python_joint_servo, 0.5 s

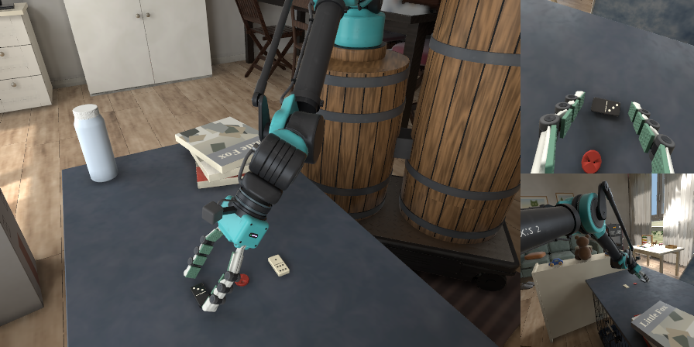R joints -88 81 127 -26 61 -135, 342 936 44, 40 47 -79, 76 -65 0, 75. Camera 89 1315 545, 29 -80 -53, -94 -33 -3
arm.servo_j([-1.536, 1.415, 2.218, -0.454, 1.062, -2.353])
arm.gripper.move(0.075)

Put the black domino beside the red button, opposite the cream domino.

arm.servo_j([-1.559, 1.223, 2.223, -0.466, 1.073, -2.329])
